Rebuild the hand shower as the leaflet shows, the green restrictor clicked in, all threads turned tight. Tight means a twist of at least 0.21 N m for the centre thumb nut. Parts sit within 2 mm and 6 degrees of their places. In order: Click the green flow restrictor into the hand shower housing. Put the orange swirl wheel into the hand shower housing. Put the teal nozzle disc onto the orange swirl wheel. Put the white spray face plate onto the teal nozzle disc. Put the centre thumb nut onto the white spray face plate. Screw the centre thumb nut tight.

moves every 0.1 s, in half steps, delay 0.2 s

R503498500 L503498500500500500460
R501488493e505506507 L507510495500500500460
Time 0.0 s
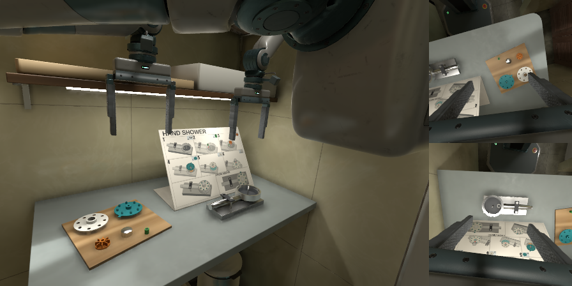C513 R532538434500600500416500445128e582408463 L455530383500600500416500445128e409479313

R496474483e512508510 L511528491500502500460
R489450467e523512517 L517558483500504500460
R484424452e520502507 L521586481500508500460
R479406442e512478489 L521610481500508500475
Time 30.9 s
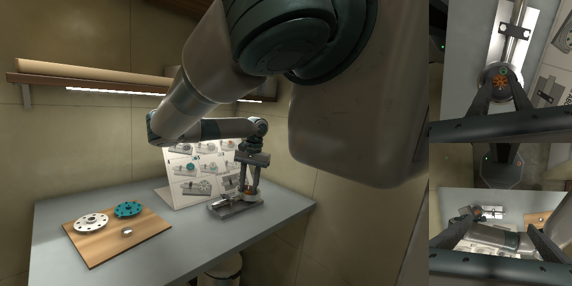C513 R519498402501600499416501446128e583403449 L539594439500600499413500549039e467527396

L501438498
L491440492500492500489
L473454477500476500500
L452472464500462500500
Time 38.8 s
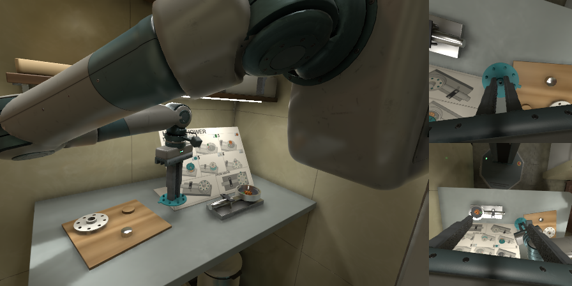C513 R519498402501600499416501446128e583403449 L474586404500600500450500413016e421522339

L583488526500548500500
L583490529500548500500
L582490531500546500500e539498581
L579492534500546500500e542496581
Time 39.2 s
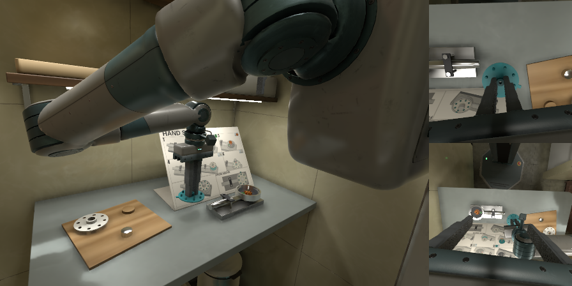C513 R519498402501600499416501446128e583403449 L488583408500600500428500431016e426524352

L579492537501546498500e543492579
L578494538500548497500e548496576
L578492541501548498500e551494576
L577494542500548500500
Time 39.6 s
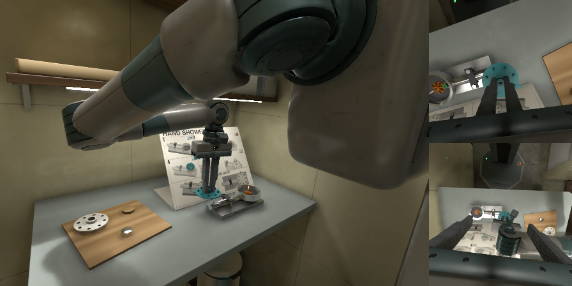C513 R519498402501600499416501446128e583403449 L500582414499600500413499450016e434523367

L576494544500546500500
L573496544500546500500
L572496546501546498500
L572498546501548498500
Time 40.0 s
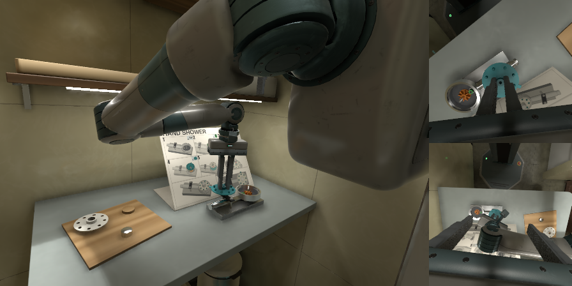C513 R519498402501600499416501446128e583403449 L515582422500600499402500481016e443522380

L572496548501548498500
L572498548501548498500
L570498547501546498500
L560502538502546501500
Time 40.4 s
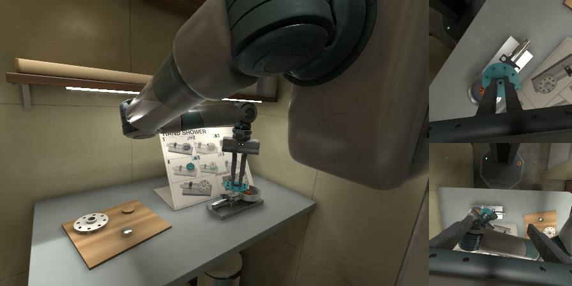C513 R519498402501600499416501446128e583403449 L527581430500600499400500509016e453520391

L546502532502544501500
L528502519503532500500
L512500508501516498500
hold
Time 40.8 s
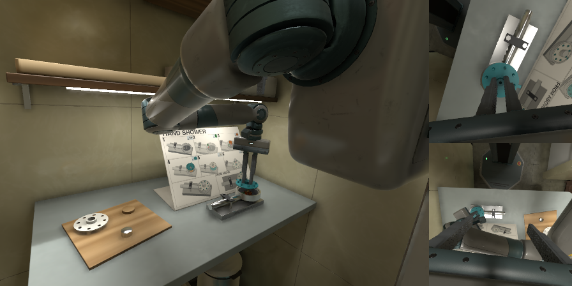C513 R519498402501600499416501446128e583403449 L538582438500600499407500537016e463518399

L500498497
hold
hold
hold
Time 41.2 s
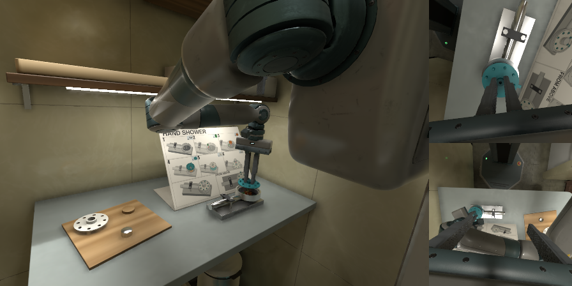C513 R519498402501600499416501446128e583403449 L539582439500600500410500543016e464518400

L501498496
L500500494
hold
hold
hold
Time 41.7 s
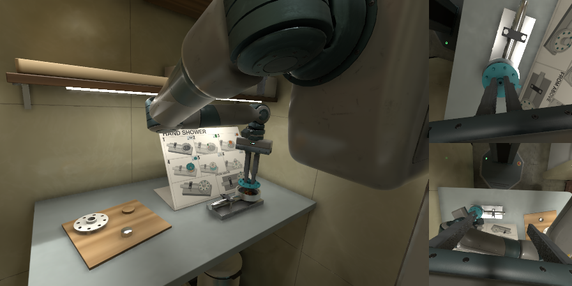C513 R519498402501600499416501446128e583403449 L540582439500600500410500543016e465518400

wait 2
L501502498
L501506498
L501510498
L501512498
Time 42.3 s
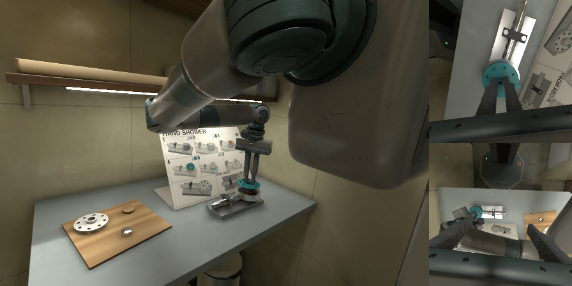C513 R519498402501600499416501446128e583403449 L539583439500600500410500543016e464518400

L500512497
L500512497
L498512499
L501512498
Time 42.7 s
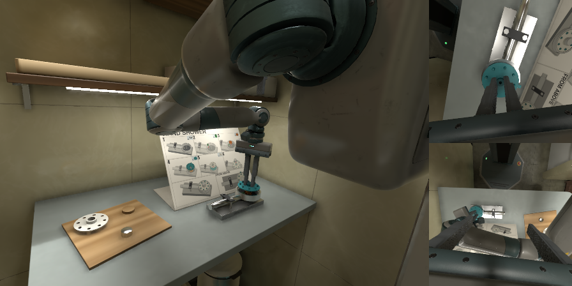C513 R519498402501600499416501446128e583403449 L540585439500600500410500543016e465519400

L501512498
L501512498
L500512497
L500512497
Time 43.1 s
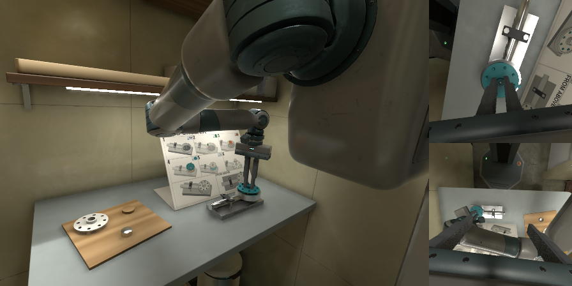C513 R519498402501600499416501446128e583403449 L540587439500600500410500543016e465520399

L500512497
hold
hold
hold
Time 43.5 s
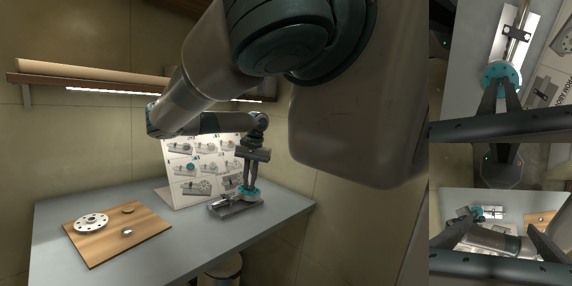C513 R519498402501600499416501446128e583403449 L539590439500600500410500543016e465522399

L501500498500500500510
L501500498500500500507
L501498498
L500488497
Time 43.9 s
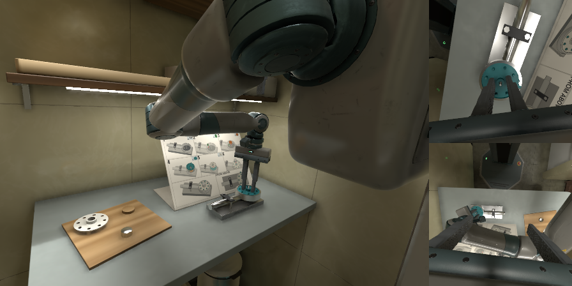C513 R519498402501600499416501446128e583403449 L539590439500600500410500543025e465522398

L500478497e498484506
L500470497e496478507
L501468498
L501474498
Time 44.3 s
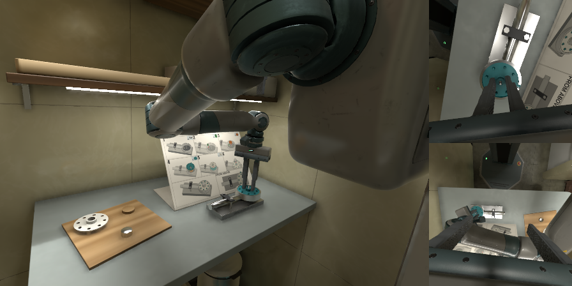C513 R519498402501600499416501446128e583403449 L539588439500600500410500543023e465521399

L498480493500500500521
L485488471500496500500
L468494446500492500500
L440500425500486500500
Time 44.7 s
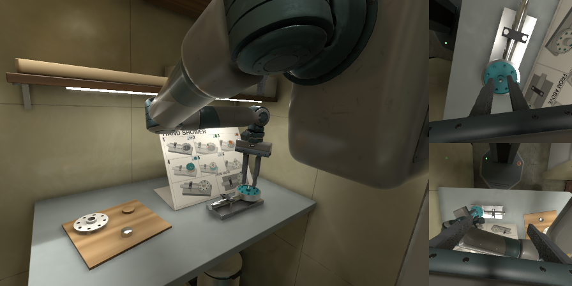C513 R519498402501600499416501446128e583403449 L539584438500600500410500543043e464518400

L419504417500482500500
L399504418500480500500
L391506422499480502500
L387506429499478502500
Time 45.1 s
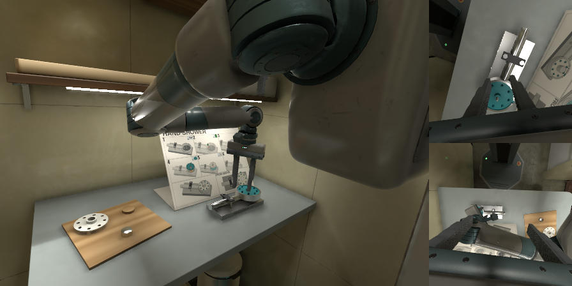C513 R519498402501600499416501446128e583403449 L529584426500600500406500535044e454520392

L384506435499478502500
L382504441499478502500e411482392
L379504444499478502500e415476387
L378506448499478502500e423472387
